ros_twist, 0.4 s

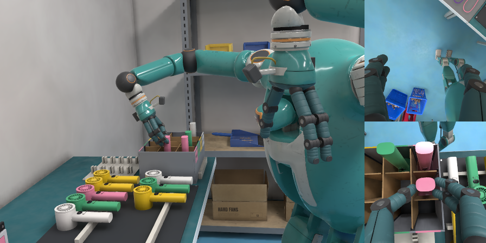R 366 -355 142, -44 27 -86, 50 87 2, 28, tips 0 -23 146, 12 24 147, -12 20 146. L 359 357 316, 0 0 -100, 0 -100 0, 126, tips 0 75 145, 12 -74 147, -12 -74 147. Base. Camera 720 868 497, -32 -92 -23, -94 34 -5

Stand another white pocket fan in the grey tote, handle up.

right_twist: {linear: {x: 0.000, y: 0.000, z: 0.047}, angular: {x: 0.00, y: 0.00, z: 0.00}}
right_gripper: {position: 0.039}
right_thumb: {thumb_x: 0.000, thumb_y: -0.009, thumb_z: 0.000}
right_index: {index_x: 0.000, index_y: 0.007, index_z: 0.000}
right_middle: {middle_x: 0.000, middle_y: 0.011, middle_z: 0.003}
left_twist: {linear: {x: 0.000, y: 0.000, z: 0.000}, angular: {x: 0.00, y: 0.00, z: 0.00}}
left_gripper: {position: 0.126}
left_thumb: {thumb_x: 0.000, thumb_y: 0.000, thumb_z: 0.000}
left_index: {index_x: 0.000, index_y: 0.000, index_z: 0.000}
left_middle: {middle_x: 0.000, middle_y: 0.000, middle_z: 0.000}
cmd_vel: {linear: {x: 0.000, y: 0.000}, angular: {z: 0.000}}
